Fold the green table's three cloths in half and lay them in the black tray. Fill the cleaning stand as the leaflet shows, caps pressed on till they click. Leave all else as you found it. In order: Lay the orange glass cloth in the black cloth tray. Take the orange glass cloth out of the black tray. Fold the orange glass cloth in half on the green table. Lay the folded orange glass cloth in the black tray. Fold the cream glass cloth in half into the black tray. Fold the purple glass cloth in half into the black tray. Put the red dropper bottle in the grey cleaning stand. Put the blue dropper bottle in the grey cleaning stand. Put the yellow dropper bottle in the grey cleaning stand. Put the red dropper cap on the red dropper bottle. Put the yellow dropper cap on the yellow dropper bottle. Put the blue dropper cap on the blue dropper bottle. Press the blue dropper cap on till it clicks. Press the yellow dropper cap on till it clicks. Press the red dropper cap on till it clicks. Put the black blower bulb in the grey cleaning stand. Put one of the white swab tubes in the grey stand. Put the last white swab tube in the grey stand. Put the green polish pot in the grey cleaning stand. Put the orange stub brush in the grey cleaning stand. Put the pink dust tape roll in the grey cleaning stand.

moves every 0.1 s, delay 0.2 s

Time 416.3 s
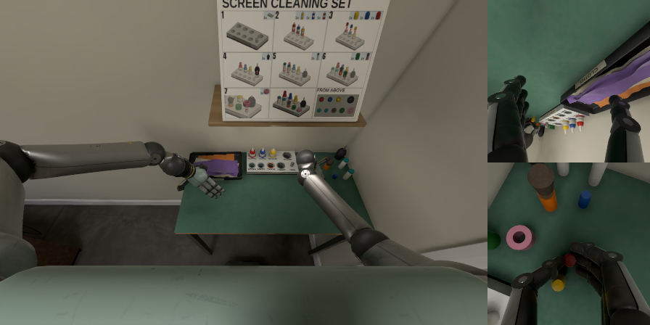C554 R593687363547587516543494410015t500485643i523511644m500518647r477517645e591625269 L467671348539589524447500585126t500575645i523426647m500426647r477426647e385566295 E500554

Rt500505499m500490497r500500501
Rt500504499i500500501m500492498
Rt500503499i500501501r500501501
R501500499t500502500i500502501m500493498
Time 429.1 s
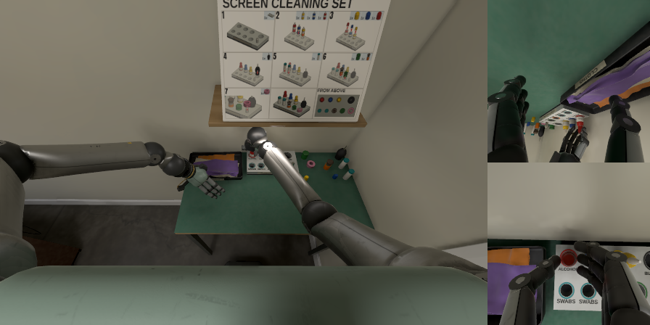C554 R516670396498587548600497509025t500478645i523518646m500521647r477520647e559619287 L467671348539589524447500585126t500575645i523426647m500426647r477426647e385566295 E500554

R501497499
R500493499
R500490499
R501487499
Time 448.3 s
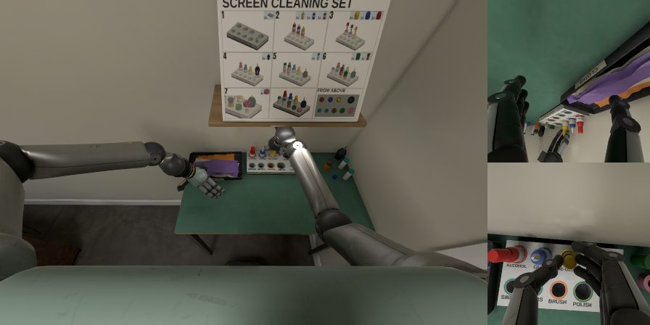C554 R544671397499588547599494515016t500483645i523513646m500517647r477514646e568622282 L467671348539589524447500585126t500575645i523426647m500426647r477426647e385566295 E500554

Ri500501500
Rt500499500i500502500m500501500r500502500
Rt500498500i500503500m500501500r500502500
Rt500495500i500506500m500505500r500505500
Rt500493500i500507501m500506500r500507501
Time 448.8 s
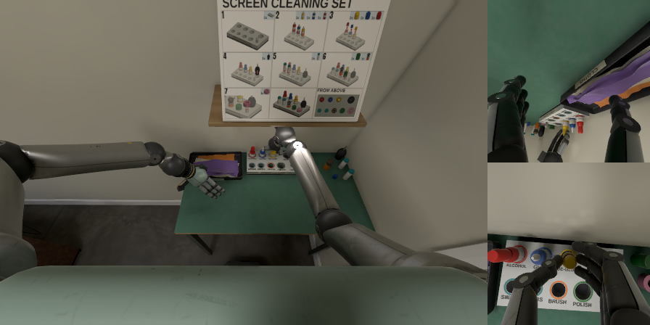C554 R544671397499588547599494515019t500482646i523514646m500518647r477515646e568622282 L467671348539589524447500585126t500575645i523426647m500426647r477426647e385566295 E500554

Rm500504500
Ri500504500
Rt500499499i500502500
hold
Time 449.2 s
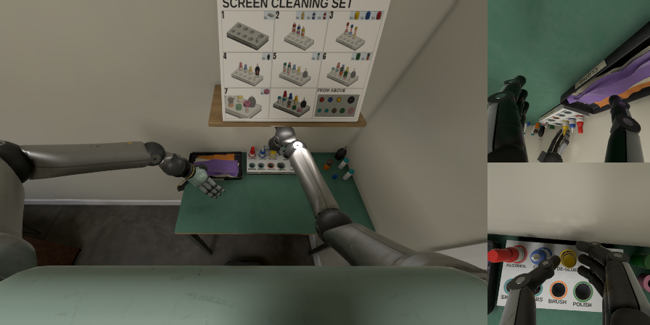C554 R544671397499588547599494515029t500477646i523521647m500523647r477521646e568622282 L467671348539589524447500585126t500575645i523426647m500426647r477426647e385566295 E500554

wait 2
R500497498
R500494496m500499500
R501491495
R501490495
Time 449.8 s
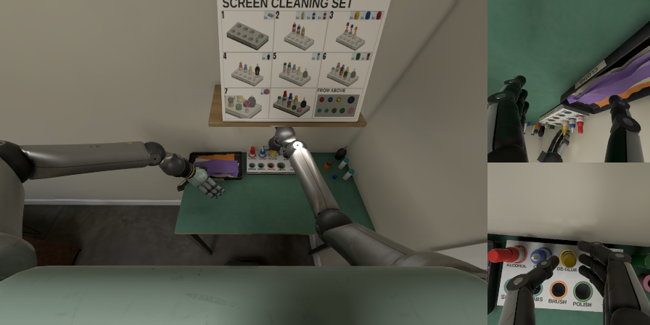C554 R544670397499588547599494515030t500476645i523522646m500523647r477523647e568623282 L467671348539589524447500585126t500575645i523426647m500426647r477426647e385566295 E500554

R501491497
hold
R500498499
hold
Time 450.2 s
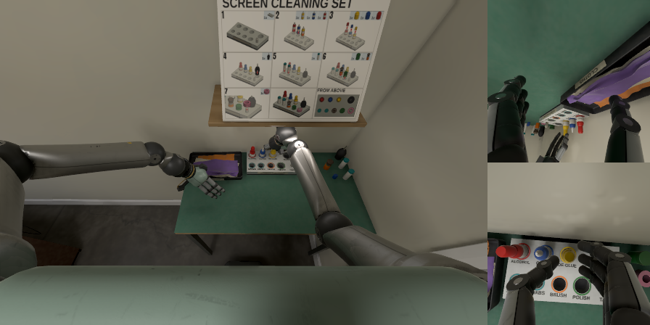C554 R544667395499588547599494515029t500476645i523522646m500523647r477523647e568623280 L467671348539589524447500585126t500575645i523426647m500426647r477426647e385566295 E500554

hold
R505498489501503501500
R511496479503506501500
R519497471504509501500
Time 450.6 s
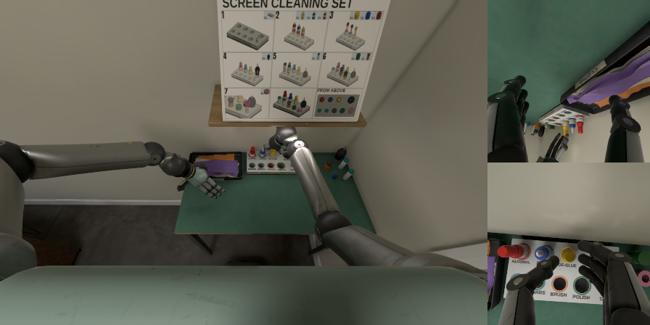C554 R544666395499588547599494515029t500476645i523522646m500523647r477523647e568623280 L467671348539589524447500585126t500575645i523426647m500426647r477426647e385566295 E500554

R524497468504511501500
R528499469502514500500e526507474
R530501472500516500500e526502481
R534503475500516500500
